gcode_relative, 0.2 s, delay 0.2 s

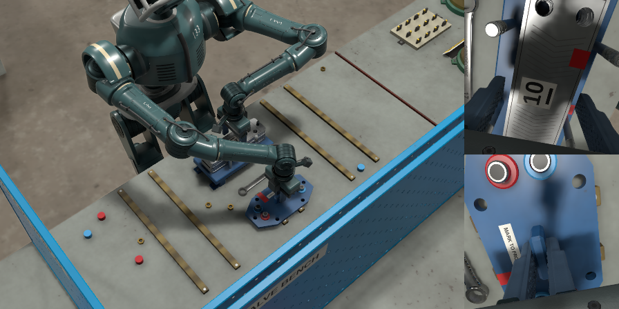R 541 46 857, 0 0 -100, 100 0 0, 12. L 311 48 929, 0 1 -100, -100 0 0, 76. Base. Camera 1197 -698 2364, -47 39 -80, 64 77 0

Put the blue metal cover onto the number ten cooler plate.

T1 G91 G1 X-5.1 Y-0.1 Z20.0 A0.0 B0.0 C0.0 S0.0
T2 G91 G1 X-1.0 Y11.2 Z25.1 A-0.5 B0.1 C3.5 S75.7
